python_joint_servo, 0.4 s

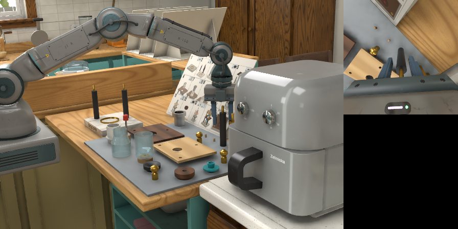R joints 19 59 -16 56 14 67 -82, 670 -299 984, 0 -1 -100, 76 -65 1, 40. Torso joints 597. Base. Camera -154 -1482 1422, 46 85 -27, 87 -48 -5
arm.servo_j([0.331, 1.033, -0.276, 0.970, 0.253, 1.162, -1.439])
arm.gripper.move(0.040)
torso.move(0.597)
base.move(0.000, 0.000, 0.000)

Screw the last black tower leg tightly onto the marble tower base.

arm.servo_j([0.331, 1.032, -0.276, 0.972, 0.253, 1.161, -1.439])
arm.gripper.move(0.000)
